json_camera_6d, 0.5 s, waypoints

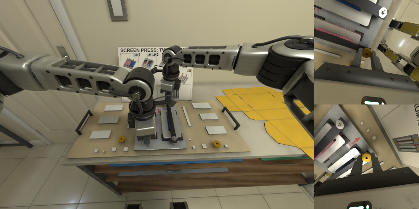R 56 -21 519, 0 75 66, 38 -62 69, 25. L -37 113 368, 0 75 66, 17 65 -74, 25. Base. Camera 1230, 0 -75 -66
{"right": {"position": [0.056, -0.021, 0.519], "rotation": [-0.927, -0.249, 0.281, 0.375, -0.616, 0.692], "gripper": 0.025}, "left": {"position": [-0.037, 0.113, 0.368], "rotation": [0.986, -0.114, 0.126, 0.170, 0.652, -0.739], "gripper": 0.025}, "base": [0.000, 0.000, 0.000]}

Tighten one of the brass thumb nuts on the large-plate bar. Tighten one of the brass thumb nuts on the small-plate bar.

{"right": {"position": [0.056, -0.021, 0.520], "rotation": [-0.963, 0.179, -0.202, -0.269, -0.641, 0.719], "gripper": 0.040}, "left": {"position": [-0.037, 0.112, 0.368], "rotation": [0.683, -0.486, 0.545, 0.730, 0.451, -0.513], "gripper": 0.035}, "base": [0.000, 0.000, 0.000]}
